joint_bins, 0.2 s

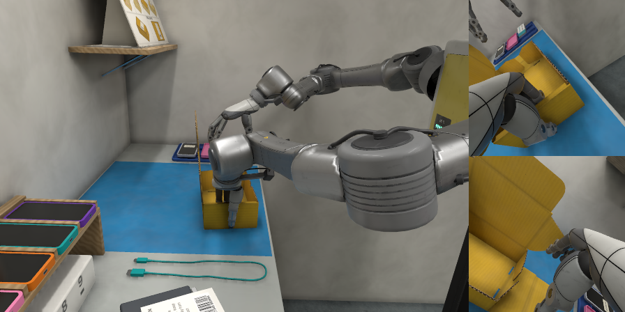R joints 46 69 -55 126 37 -67 66, 634 -262 996, 11 2 -99, 99 12 11, 104, tips 9 -10 133, 25 112 135, 6 113 136, -11 112 131. L joints 70 37 -78 94 88 -47 -20, 629 -11 873, 0 5 -100, -6 100 5, 5, tips 16 -38 134, 25 -59 135, 6 -59 134, -12 -58 132. Torso joints 745. Base. Camera 633 732 1316, -1 -94 -34, -100 0 3

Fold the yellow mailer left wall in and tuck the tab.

127 121 125 116 127 133 123 226 129 133 128 128 122 129 128 122 128 128 122 128 128 128 128 128 128 128 128 0 130 116 122 127 136 123 128 131 127 128 130 127 128 128 128 128
